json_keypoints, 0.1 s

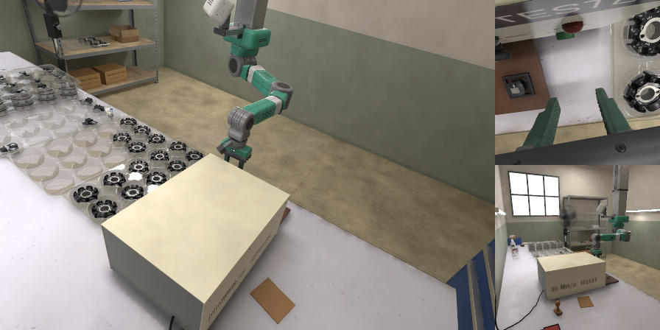R 512 337 103, 0 0 -100, 9 -100 0, 48. Base. Camera 1258 754 760, -73 -35 -59, -53 83 17
{"arm": {"points": [512.4, 336.9, 223.1, 508.8, 370.3, 103.0, 515.2, 302.9, 103.2]}, "base": [0.0, 0.0, 0.000]}

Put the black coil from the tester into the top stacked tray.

{"arm": {"points": [515.7, 403.2, 217.0, 514.9, 436.9, 97.0, 516.5, 369.2, 97.1]}}
